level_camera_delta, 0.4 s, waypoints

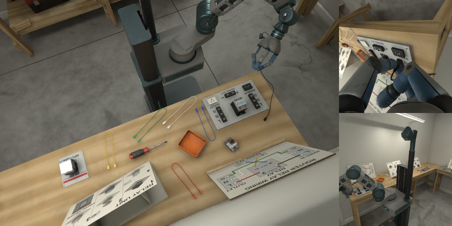R 382 1040 674, -44 70 -56, 82 6 -57, 2, tips 0 -9 158, -24 0 99, 0 12 158, -126 0 136. Base. Camera 1996, -7 92 38, 100 7 0

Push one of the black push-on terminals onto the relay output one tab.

R488529526504503502498t500504498i500500501m500495497r500500499 B500500500
